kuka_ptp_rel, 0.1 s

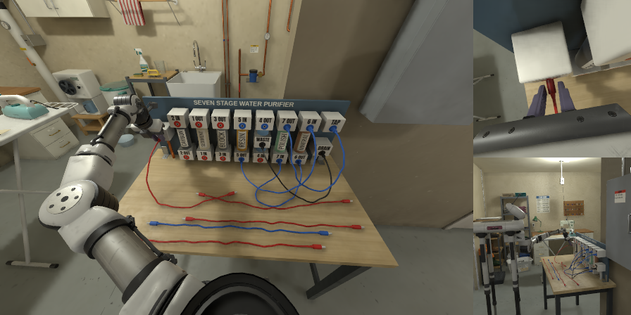R joints -67 95 80 59 -93 -76 7, 856 393 178, 43 0 -90, -1 -100 0, 23. Torso joints 569. Base. Camera 255 4 589, 76 3 -65, 5 -100 0

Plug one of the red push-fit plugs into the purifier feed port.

PTP_REL {A1 -0.06, A2 0.05, A3 -0.04, A4 0.05, A5 -0.02, A6 -0.06, A7 0.00}
